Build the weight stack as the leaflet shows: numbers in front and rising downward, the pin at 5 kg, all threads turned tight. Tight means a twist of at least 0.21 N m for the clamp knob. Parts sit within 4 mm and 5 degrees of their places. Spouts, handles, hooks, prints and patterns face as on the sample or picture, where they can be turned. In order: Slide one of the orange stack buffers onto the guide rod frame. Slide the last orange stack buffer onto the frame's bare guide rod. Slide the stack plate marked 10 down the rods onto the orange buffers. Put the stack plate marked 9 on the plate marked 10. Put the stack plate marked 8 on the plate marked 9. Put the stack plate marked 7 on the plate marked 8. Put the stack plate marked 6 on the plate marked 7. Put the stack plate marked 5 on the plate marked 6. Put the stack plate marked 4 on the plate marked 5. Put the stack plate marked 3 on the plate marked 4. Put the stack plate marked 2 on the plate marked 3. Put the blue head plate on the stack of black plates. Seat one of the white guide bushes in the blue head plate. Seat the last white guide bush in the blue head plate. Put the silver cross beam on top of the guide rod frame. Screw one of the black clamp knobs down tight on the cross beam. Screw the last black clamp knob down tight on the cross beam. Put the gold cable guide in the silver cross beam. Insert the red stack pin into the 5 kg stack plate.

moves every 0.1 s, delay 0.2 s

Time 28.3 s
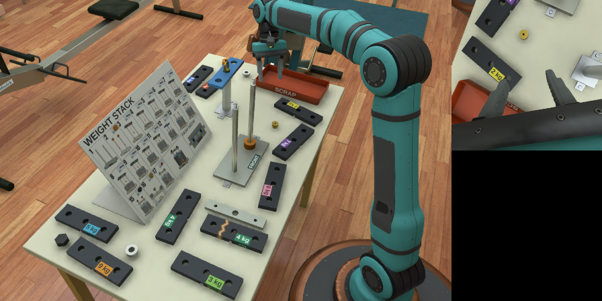C545 R539694539512593464405500468060

R477505566501459500500
R471507565501460500500
R466508563501460500500
R462511562500461500500
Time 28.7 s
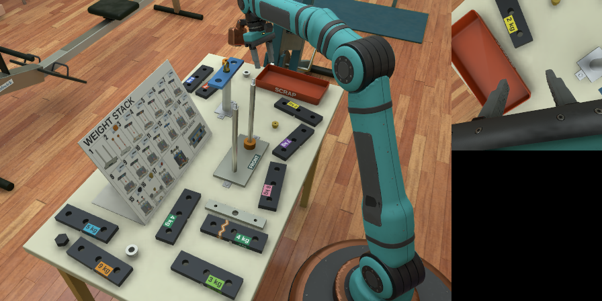C545 R534695563527593474431499428060

R460513561500461500500
R458516559501461500500
R456518558501461500500
R456523555501463500500
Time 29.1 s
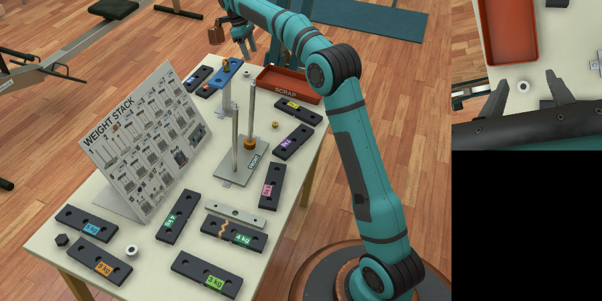C545 R522698581535593486465499406060

R457528551501466500500
R465532540501472500500
R476531527501481500500
R488524513501490500500
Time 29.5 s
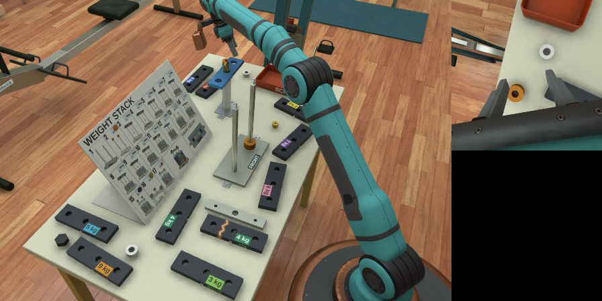C545 R507706601537593502508499400060

R495513505
R499505501
hold
hold
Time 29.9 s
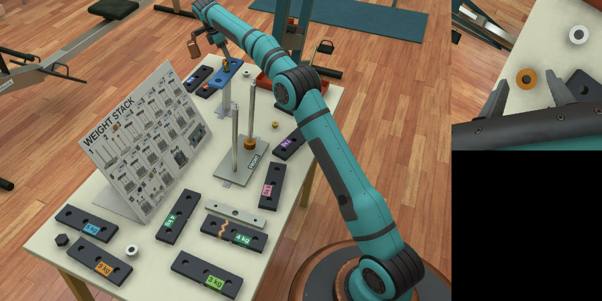C545 R501715608536593509525500403060

R500507500500499500500
R499516500
R499523500
R499524500
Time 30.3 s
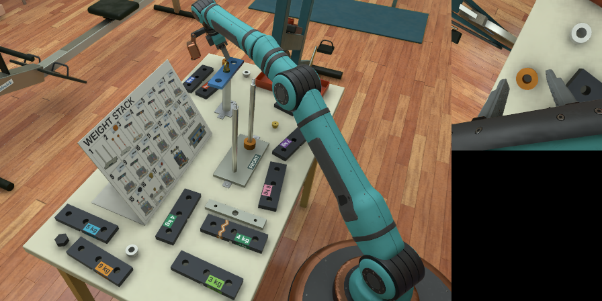C545 R500716608536593510526500403060

R500516499
hold
hold
R501498499500500501476
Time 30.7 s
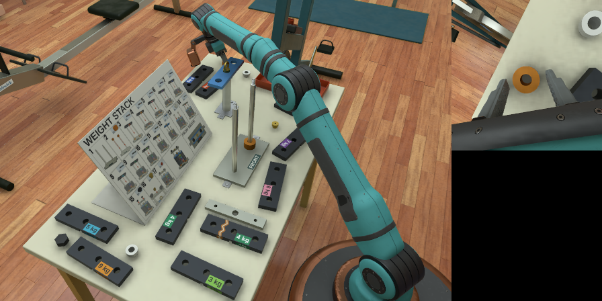C545 R500724608536593510526500403060

hold
hold
hold
hold
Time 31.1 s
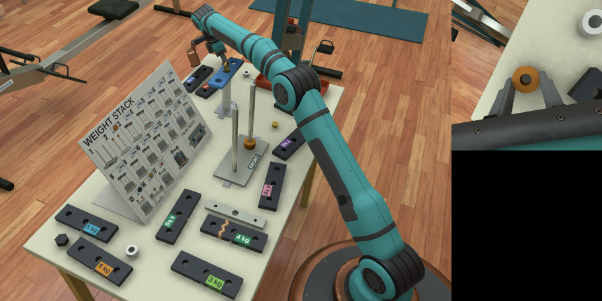C545 R500724608536593510526500403039

hold
R501487499
R501475497
R501458487500499500500
R500447474
R498439459499498500500
R497438449499498501500
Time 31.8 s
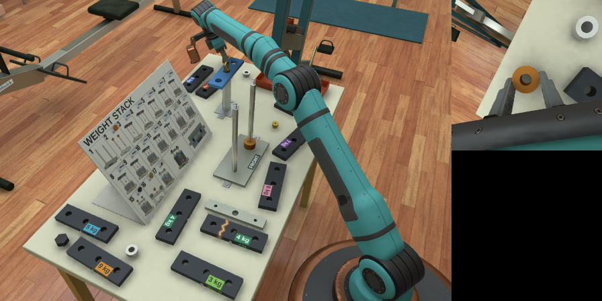C545 R500716606536593510527500404039

R497441441499497501500
R497443437499495501500
R496444435499493501500
R498446434499492501500
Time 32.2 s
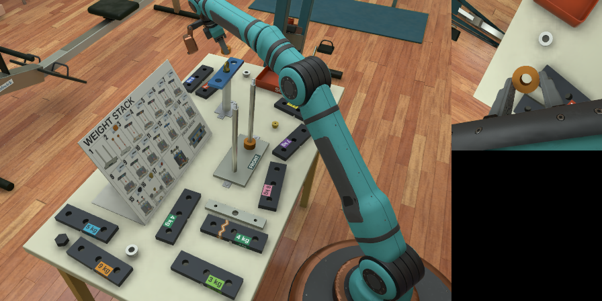C545 R498696589535593510529499404039

R499448433499490501500
R502450432499488500500
R503452431500486500500
R506454430500486500500
